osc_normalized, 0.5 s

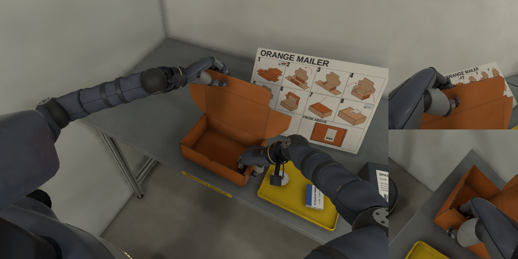R 546 -113 895, 0 0 -100, -5 100 0, 4, tips 15 41 122, 21 60 125, 4 59 125, -11 57 119, -27 58 109. L 667 43 1145, 38 -64 -67, -86 4 -52, 0, tips 16 -41 123, 21 -56 125, 4 -53 124, -13 -49 121, -27 -52 109. Base. Camera 111 -223 1675, 51 37 -78, 51 -86 -7

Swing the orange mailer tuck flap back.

[0.000, 0.000, 0.000, 0.000, 0.000, 0.000, 1.00, 0.000, 0.000, 0.000, 0.000, 0.000, 0.000, 0.000, 0.000, 0.000, 0.000, 0.000, 0.000, 0.000, 0.000, 0.000, -0.093, 0.000, -0.040, 0.002, -0.584, 0.030, 1.00, 0.000, 0.000, 0.000, 0.000, 0.000, 0.000, 0.000, 0.000, 0.000, -0.001, -0.007, 0.004, 0.000, 0.000, 0.000, 0.000, 0.000, 0.000]
